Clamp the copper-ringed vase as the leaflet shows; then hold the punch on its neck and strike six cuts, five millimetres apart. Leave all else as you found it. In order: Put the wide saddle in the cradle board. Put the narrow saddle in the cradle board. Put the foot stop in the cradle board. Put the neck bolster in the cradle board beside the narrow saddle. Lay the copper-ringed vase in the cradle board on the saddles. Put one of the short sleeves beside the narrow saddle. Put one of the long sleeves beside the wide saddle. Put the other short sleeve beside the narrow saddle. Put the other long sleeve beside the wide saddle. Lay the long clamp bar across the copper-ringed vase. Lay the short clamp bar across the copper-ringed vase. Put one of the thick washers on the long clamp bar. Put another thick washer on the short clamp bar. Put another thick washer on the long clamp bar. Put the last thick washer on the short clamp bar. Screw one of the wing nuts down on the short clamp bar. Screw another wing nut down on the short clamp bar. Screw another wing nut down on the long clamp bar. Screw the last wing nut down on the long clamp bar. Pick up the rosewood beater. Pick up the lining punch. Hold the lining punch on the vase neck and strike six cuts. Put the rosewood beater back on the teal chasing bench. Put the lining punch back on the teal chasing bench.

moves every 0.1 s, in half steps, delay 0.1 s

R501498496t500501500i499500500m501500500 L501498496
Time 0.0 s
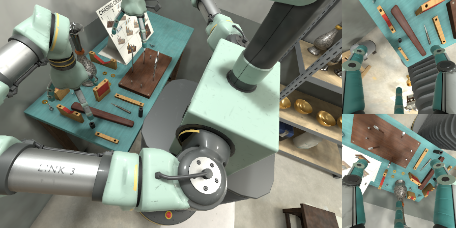C556 R479605420500600500461500408142t500418647i571541647m429541647e539563453 L444619337500600500539500592142t500582647i571459647m429459647e433563267

Rt500509500i492496500m508496500
Rt500512500i490494500m510494500
Rt500511500i491494500m509494500
R502496499t500508499i491495499m509495499
Rt500506500i491495500m509495500
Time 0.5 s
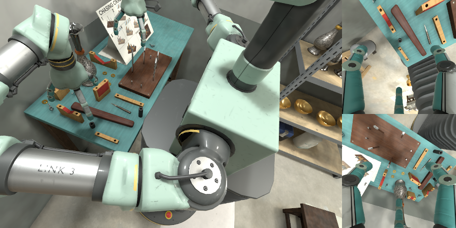C556 R479605420500600500461500408125t500430647i561535647m439535647e539563453 L444619337500600500539500592142t500582647i571459647m429459647e433563267

Rt500505500i491495500m509495500
Rt500506500i490494500m510494500 L502498499
Rt500507500i490494500m510494500
Rt500508500i490494500m510494500
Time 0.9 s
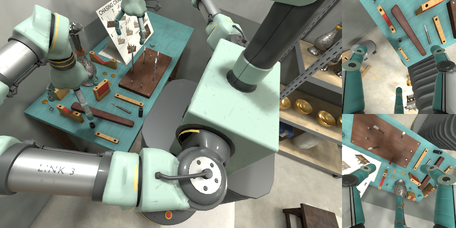C556 R479605420500600500461500408103t500437647i550529647m450529647e539563453 L444619337500600500539500592142t500582647i571459647m429459647e433563267

Rt500508500i490494500m510494500
Rt500508500i490494500m510494500
Rt500508500i490494500m510494500
Rt500508500i489494500m511494500
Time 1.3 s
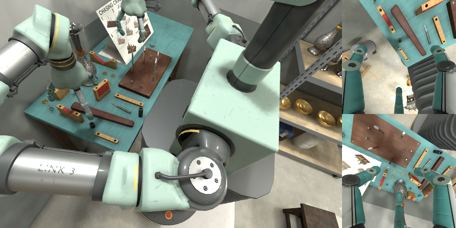C556 R479605420500600500461500408078t500447647i538522647m462522647e539563453 L444619337500600500539500592142t500582647i571459647m429459647e433563267

Rt500511500i495497500m505497500
Rt500512500i495497500m505497500
Rt500512500
Rt500503499i494496498m506496498
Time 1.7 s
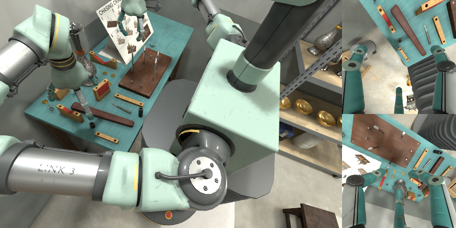C556 R479605420500600500461500408056t500460647i529517647m471517647e539563453 L444619337500600500539500592142t500582647i571459647m429459647e433563268

Rt500509497i486492495m514492495
Rt500503499i497498499m503498499
Rt500509499i493496498m507496498
Rt500499502i508505503m492505503
